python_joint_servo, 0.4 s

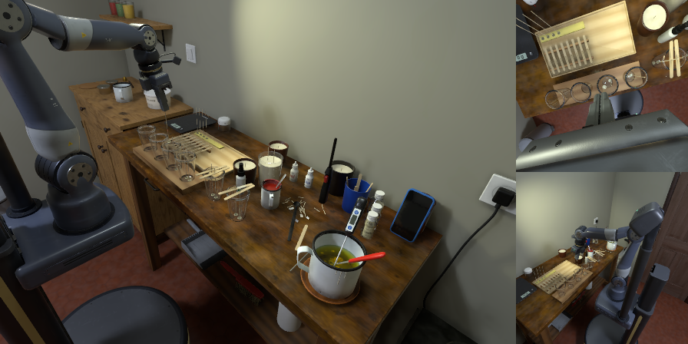R joints -13 0 97 -3 72 14, 397 70 259, 20 0 -98, 0 -100 0, 0. Torso joints 532. Base. Camera -57 -816 618, 61 58 -54, 71 -70 4
arm.servo_j([-0.234, 0.006, 1.693, -0.050, 1.250, 0.249])
arm.gripper.move(0.000)
torso.move(0.532)
base.move(0.000, 0.000, 0.000)

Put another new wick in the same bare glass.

arm.servo_j([-0.232, 0.042, 1.781, -0.053, 1.127, 0.254])
